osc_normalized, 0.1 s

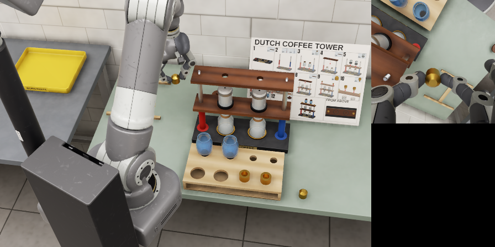R 515 182 318, 0 0 -100, -77 64 0, 23, tips 0 -24 176, 30 94 176, 0 22 178, -30 97 176. Base. Camera -469 -606 1451, 53 42 -74, 55 -83 -7

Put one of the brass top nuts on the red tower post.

[0.104, -0.077, 0.094, 0.002, 0.000, 0.163, 0.89, 0.000, 0.000, 0.000, 0.000, 0.000, 0.000, 0.000, 0.000, 0.000, 0.000, 0.000, 0.000, 0.000, 0.000, 0.000]
